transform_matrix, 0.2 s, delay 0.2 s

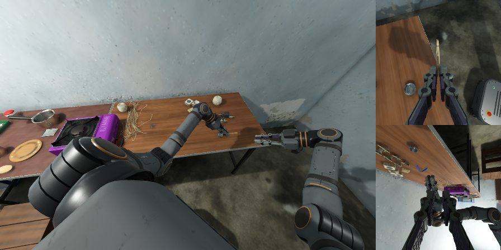R 600 -28 240, -14 81 -57, -98 -21 -6, 14. L 600 130 160, 30 -65 -70, -91 -42 1, 4. Camera 117 47 760, 51 39 -77, 60 -80 0
right matrix: 0.168 -0.975 -0.144 0.600 -0.550 -0.214 0.807 -0.028 -0.818 -0.057 -0.572 0.240; gripper: 0.014
left matrix: 0.302 -0.905 0.298 0.600 -0.631 -0.424 -0.649 0.130 0.714 0.008 -0.700 0.160; gripper: 0.004

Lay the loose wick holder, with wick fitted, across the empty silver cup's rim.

right matrix: 0.168 -0.975 -0.145 0.600 -0.550 -0.215 0.807 -0.028 -0.818 -0.056 -0.572 0.240
left matrix: 0.552 -0.767 0.327 0.627 -0.633 -0.641 -0.433 0.164 0.542 0.032 -0.840 0.120; gripper: 0.000
